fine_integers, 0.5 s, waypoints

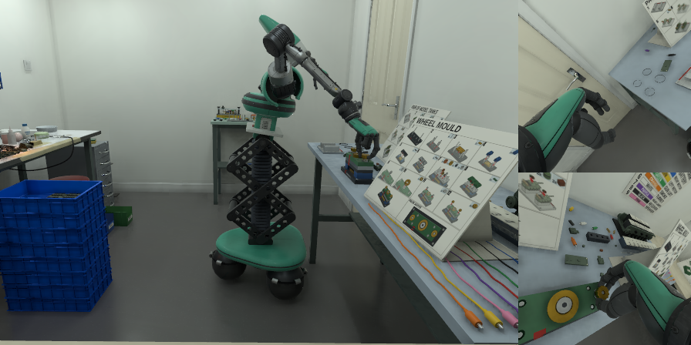R 335 -614 905, 0 1 -100, 75 -66 0, 20, tips 14 29 124, 24 63 126, 6 64 125, -10 42 56, -22 42 51. L 336 348 1124, 1 0 -100, -96 26 -1, 36, tips 15 -21 124, 24 -72 125, 6 -73 126, -10 -40 66, -21 -39 60. Base. Camera -77 -1841 1164, 2 97 -26, 100 -1 2
33548,-61377,90462,-28595,-12844,-66,1953,1388,2873,12419,2412,6271,12573,585,6381,12502,-1039,4227,5612,-2182,4191,5106,33589,34751,112420,-18990,24864,-115,3634,1541,-2105,12400,2377,-7207,12541,602,-7270,12551,-1017,-4032,6605,-2109,-3872,5991,0,0,0

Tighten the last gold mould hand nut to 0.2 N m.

33593,-61459,90435,-31356,1084,-76,426,1744,3922,12173,2258,5580,12352,587,6073,12384,-1063,4233,5590,-2115,4109,5167,33527,34735,112413,-18991,24866,-119,3581,1528,-2115,12400,2374,-7233,12535,559,-7198,12527,-1027,-4042,6532,-2068,-3878,5997,-4,3,6
